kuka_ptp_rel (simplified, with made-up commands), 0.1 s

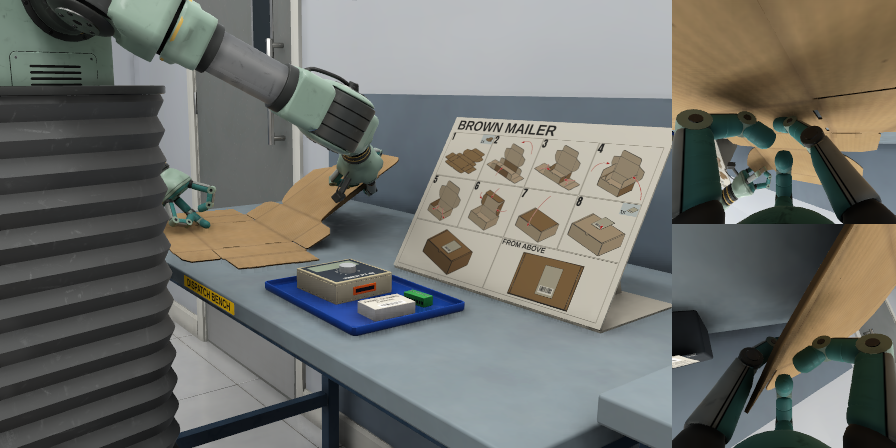R joints 59 24 -72 74 55 -41 -6, 711 -60 904, 67 44 -60, 5 78 62, 10, tips 0 -1 148, 16 10 108, -16 10 108. L joints 25 54 -47 101 82 -49 -64, 494 242 812, 43 -51 -75, 36 86 -37, 13, tips 0 -6 144, 16 -9 108, -16 -10 108. Torso joints 422. Base. Camera -382 -1072 1125, 69 70 -20, 71 -70 0

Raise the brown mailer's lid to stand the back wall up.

R: PTP_REL {A1 0.15, A2 0.31, A3 0.05, A4 1.20, A5 -0.12, A6 -1.09, A7 0.72}
R: GRIP(10.2)
L: GRIP(31.3)
